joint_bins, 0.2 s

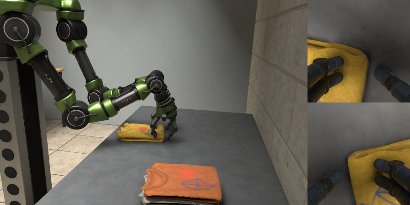R joints -18 22 94 -7 -86 -163, 591 -55 824, -16 3 -99, -99 -2 16, 40, tips 0 -29 146, 12 28 147, -12 28 147. L joints -18 20 97 -13 -88 -154, 578 67 824, -15 -6 -99, 97 16 -16, 40, tips 0 29 145, 12 -28 147, -12 -28 147. Torso joints 533. Base. Camera 677 -1136 1268, -11 96 -26, 99 12 1

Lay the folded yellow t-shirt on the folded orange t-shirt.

128 128 127 128 129 128 80 128 128 128 128 128 128 128 128 128 128 128 127 128 129 128 81 128 128 128 128 128 128 128 128 128 128 128 128 128
